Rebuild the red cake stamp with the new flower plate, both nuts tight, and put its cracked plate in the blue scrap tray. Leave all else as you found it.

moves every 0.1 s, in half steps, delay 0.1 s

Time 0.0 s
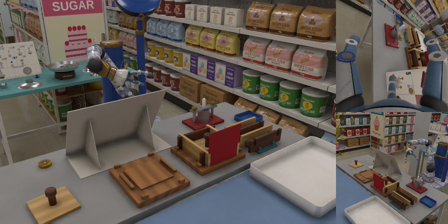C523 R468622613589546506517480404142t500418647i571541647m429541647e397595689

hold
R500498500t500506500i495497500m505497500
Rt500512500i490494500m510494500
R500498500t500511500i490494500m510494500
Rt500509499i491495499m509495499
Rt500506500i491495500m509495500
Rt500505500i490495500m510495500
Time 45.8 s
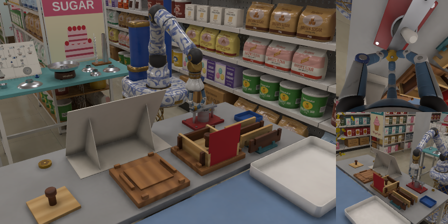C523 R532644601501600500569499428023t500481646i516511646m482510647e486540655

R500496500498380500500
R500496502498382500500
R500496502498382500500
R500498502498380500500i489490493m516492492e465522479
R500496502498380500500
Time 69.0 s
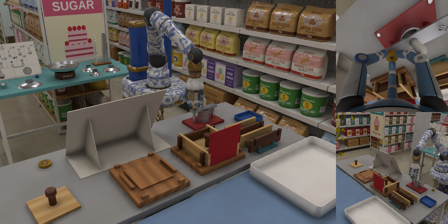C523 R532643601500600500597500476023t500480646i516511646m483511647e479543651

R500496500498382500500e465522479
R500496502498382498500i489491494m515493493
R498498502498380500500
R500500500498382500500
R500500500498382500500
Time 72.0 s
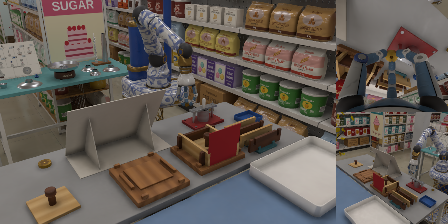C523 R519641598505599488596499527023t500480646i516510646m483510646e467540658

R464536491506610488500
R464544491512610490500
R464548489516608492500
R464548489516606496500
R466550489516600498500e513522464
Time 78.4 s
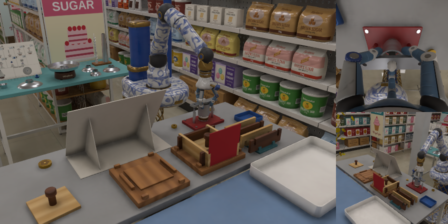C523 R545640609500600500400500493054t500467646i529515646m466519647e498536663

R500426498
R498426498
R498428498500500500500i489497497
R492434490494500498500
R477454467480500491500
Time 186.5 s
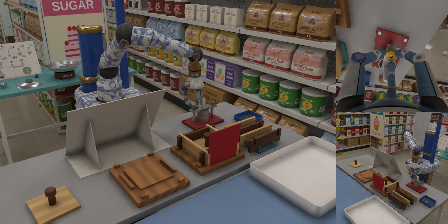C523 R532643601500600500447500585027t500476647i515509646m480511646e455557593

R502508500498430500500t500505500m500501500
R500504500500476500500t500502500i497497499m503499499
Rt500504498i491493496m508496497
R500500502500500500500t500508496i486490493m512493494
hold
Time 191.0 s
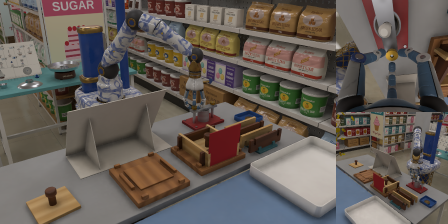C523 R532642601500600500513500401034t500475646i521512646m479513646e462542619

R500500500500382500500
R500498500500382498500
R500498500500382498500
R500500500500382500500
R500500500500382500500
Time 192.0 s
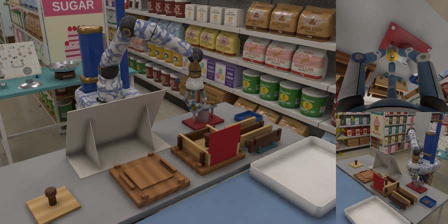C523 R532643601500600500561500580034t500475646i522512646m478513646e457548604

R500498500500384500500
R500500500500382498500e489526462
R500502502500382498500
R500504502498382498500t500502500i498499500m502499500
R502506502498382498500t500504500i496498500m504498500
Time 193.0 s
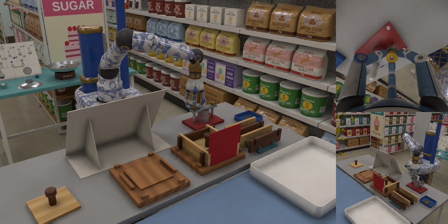C523 R532644601500600500416500555027t500477647i518510647m482510647e455559591

Rt500509497i492496496m509496496
R500500500500504500500t500512496i489494494m512493494
R500500500500516500500
R500500500500556500500t500510496i489494495e502490510
R500500502500596500500
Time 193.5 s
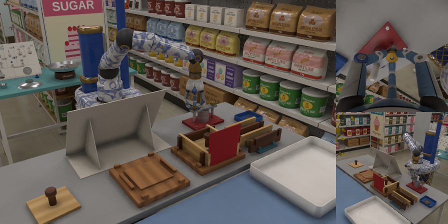C523 R533644601500600500436500577024t500480646i517509646m483510646e455558592

R500500502500614502500
R500500500502620502500
R500500500502620502500
R500500500500618502500e507480528
R500502500500618502500m510491494
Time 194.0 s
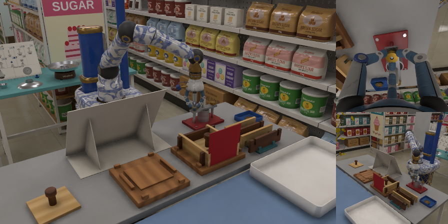C523 R533644601500600500531500595023t500480646i517509646m484511646e457551601

R500502500500618500500
R500502500500620500500
R500502500502620502500i488496495
R500502500502618502500
R500502500500616502500e509490524
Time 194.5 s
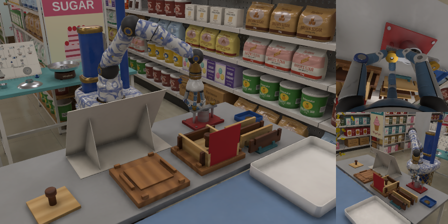C523 R533644601500600500599500514023t500480646i517509646m483510646e460546610

R500502500500618502500
R500502500500618500500
R498502500500618500500
R498502500502618502500m510490495
R500502500502616502500
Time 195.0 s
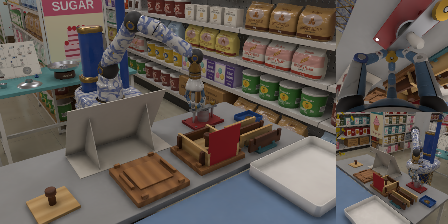C523 R533644601500600500547500412023t500480646i517509646m483510646e462543617

R500504500500616502500
R498504500500618502500
R498504500500618502500
R498504500500620502500e507498520
R498504500500618502500
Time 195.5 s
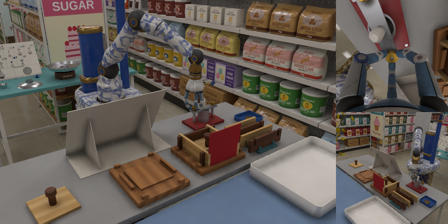C523 R533644601500600500441500419023t500480646i517509646m483510646e465542624

R498504500500618502500
R500504502500618502500
R500504502500618502500
R500504502500610500500t500507497i491497496m507493496
R498502500500564500500t500502499i497499499m503497499
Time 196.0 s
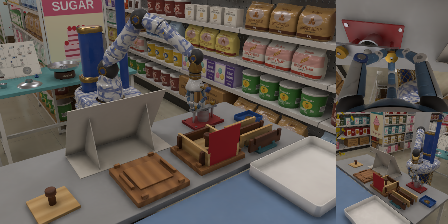C523 R533644601500600500400500504023t500480646i517509646m483510646e468542631

R498498500500508502500t500499500i501500500m499500500
R498494500500448500500t500499500m499501500
R498492500500402498500t500499500i502501500m499501500
R498492498498384498500t500498500i502501500m499501500
R500496500498382500500m498501500
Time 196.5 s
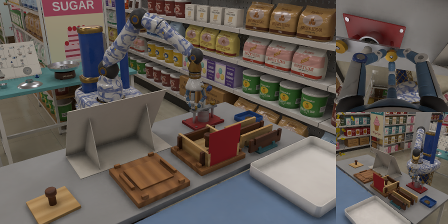C523 R532643601500600500411500454029t500477646i519510646m481511647e466541628

R500498500500382500500
R498498500500382500500i501501500e487502468
R498500500500382498500i502501500m499501500
R500500500500382498500t500499500i502501500
R500500500500384500500
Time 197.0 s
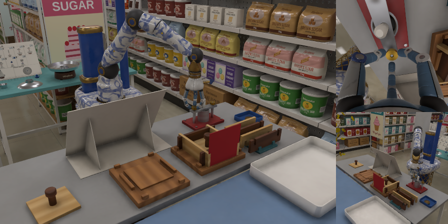C523 R532643601500600499503499400033t500475646i521512646m479512647e463542621

R500500500500382500500i501501500
R500498500500382498500
R500498500500382498500
R500500500500384500500
R500500500500382500500
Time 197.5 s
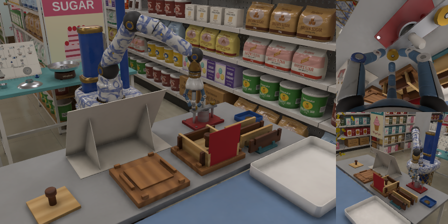C523 R532643601500600500591500458034t500475646i522513646m478512647e460543614

R500500500500380498500
R498500500500382498500e487514466
R500500500500380500500
R500498500500382500500
R500498500500384498500
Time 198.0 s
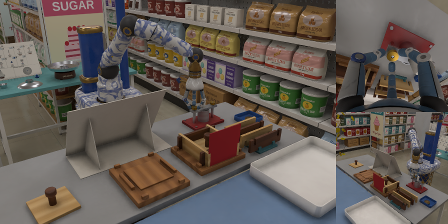C523 R532643601499600500577500564034t500475646i522513646m478512647e458547606

R498500500500382498500
R500500500498382498500
R500500500498380498500e491524464
R500502502500380498500
R500504500500384498500t500502500i498499500m503499500
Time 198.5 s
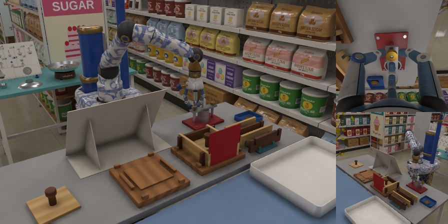C523 R532643601500600500476500597034t500475646i522513646m478512647e455553597

R502506502498384498500t500505500i496498500m505497500
R502508502498390498500
R502506500500434500500t500505500i496498500m505497500
R500502500500476500500t500499500i496498500m501500500
Rt500501500i500499500m502499499
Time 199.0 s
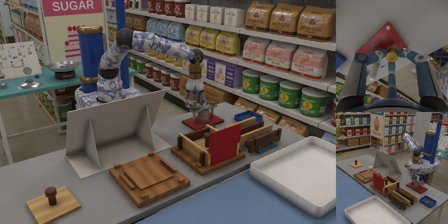C523 R533644601500600500416500555027t500478647i518511647m481510648e455558591

R498500500500500500500t500504498i496497498m507497497
Rt500509497i492495496m511494495
Ri491495496m512494495
R500500500500504500500i491495496
R500500500500516500500
R498500500500556500500e502490510
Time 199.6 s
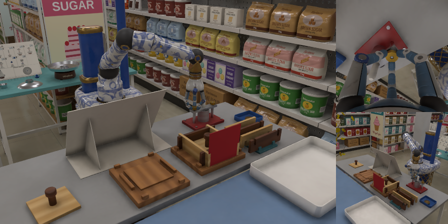C523 R533644601500600500419500559024t500480647i517510646m483510647e455558592

R498500500500596502500
R498500500500614502500t500508496i490496495m511494494
R500500500500620502500t500510496i489495495m513493494
R498500500502620502500i488494494m514492493
R498500500502618502500t500511496i487494494m515492493
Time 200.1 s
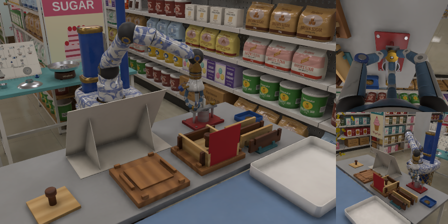C523 R533644601500600500509500600023t500480646i517510646m483509647e457551600

R498502500500618502500e507482528
R498502500500618502500
R498502502502618502500
R498502502502616502500
R500502502500618502500
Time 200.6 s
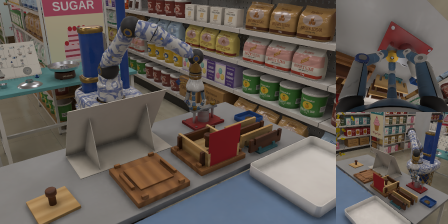C523 R532644601500600500597500525023t500481646i517511646m483510647e459547608

R500502502500616502500
R500502502500618500500
R500502502500618500500e507492522
R500502502502618502500
R500504502502616502500
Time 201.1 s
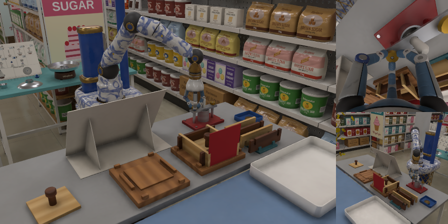C523 R532644601500600500573500432023t500481646i517510646m483510647e462544616

R500504502500618500500
R500504502500618500500
R502504500502618502500
R502504500502620502500
R502504500500620502500
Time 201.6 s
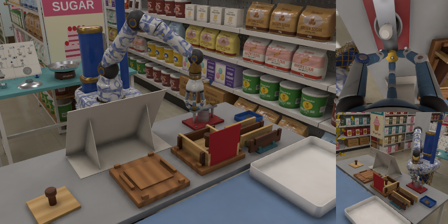C523 R532644601500600500471500404023t500481646i517510646m483510647e465542623

R500504500500618502500
R500504500500618500500
R500504498500620502500
R500504498500618502500
R500504498500608502500t500508496i489496495m511494494e510500516
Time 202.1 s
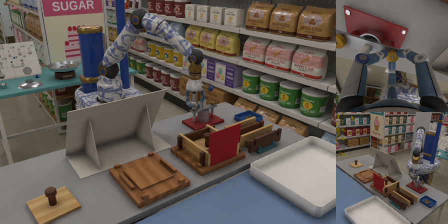C523 R533644601500600500401500484023t500481647i517510646m483510647e468542630

R500502498500564502500t500502499i496498499m504498499
R498500498500510500500t500499500i501500500m499500500
R498494498498452500500t500499500i502500500m499500500
R496492498498410500500t500498500i502501500m499501500
R498492498500392500500t500498500i502501500m499502500
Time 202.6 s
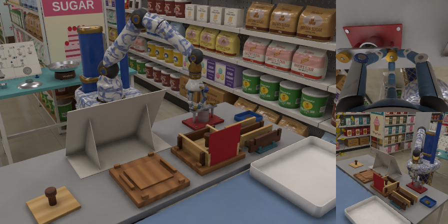C523 R532643601500600500403499477028t500478647i519511646m481510647e467541630

R498496500500390498500t500497500i503502500m497502500
R500498500500390498500t500498499i502501500
R500498500500390498500
R500500500500390500500
R498500500500390500500m499501499
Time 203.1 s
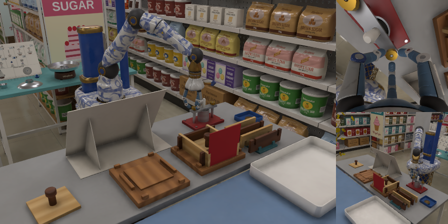C523 R532643601500600500470500405034t500474646i521512646m478512647e464541624

R500500500500390498500
R500500500500388498500e487506472
R500500500500390500500
R500498500500392500500
R500498500500390498500i501501500
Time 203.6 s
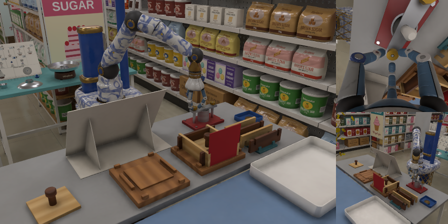C523 R532642601500600500575500434035t500474646i521512646m478513646e462543617

R498500500500392498500
R500500500500392500500
R500500500500390500500
R500498500500390498500e489512468
R500500500500390498500
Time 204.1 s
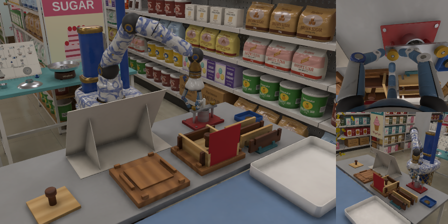C523 R532643601500600500598500520036t500474646i522513646m478513646e459545610

R500500500498390498500
R500500502498392498500
R500502502500390500500
R500506500500390500500t500502500i498499500m502499500
R502508500500390498500t500504500i496497500m504498500
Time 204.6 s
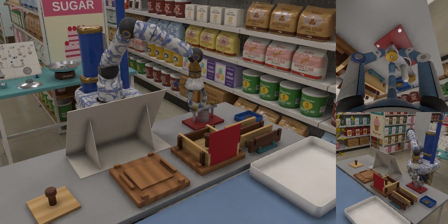C523 R532643601500600500532500595035t500475646i522513646m478513646e457549602

R502510502500398498500e495526466
R500506500500436500500t500504500i496498500m504498500e497518476
R500502500t500504500i496498500m504498500
Rt500504500i500499500m499500500
Rt500501500i497498499m503498499
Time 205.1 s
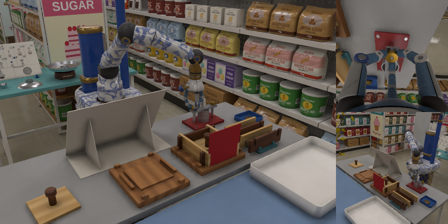C523 R532645601499600500484500599026t500479647i518511647m482511647e456553597

Rt500506497i491495496m509495496
R500500500500504500500t500513493i482490490m518490490
R500500500500514500500t500521489i474485483m525485484
R500500500500552500500
R500500500500590500500
